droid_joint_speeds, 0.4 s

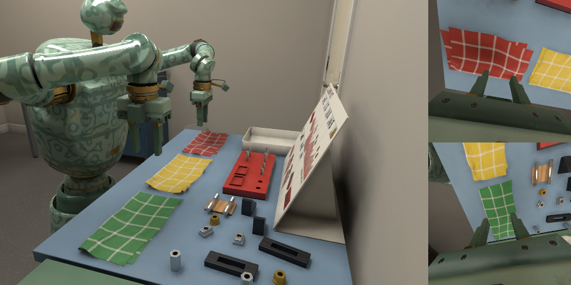R joints 132 64 -103 100 -119 121 -97, 516 -365 169, 0 1 -100, 100 1 0, 46. L joints 124 29 -103 106 134 -98 105, 497 96 104, 0 0 -100, 0 -100 0, 46. Torso joints 187. Base. Camera 844 -935 430, -26 90 -36, 96 28 2

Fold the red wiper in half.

[0.00, 0.00, 0.00, 0.00, 0.00, 0.00, 0.00, 0.58, -0.31, -0.28, -0.06, -0.21, -0.35, 0.21, 0.01, 0.58, 0.000, 0.000, 0.000, 0.000]
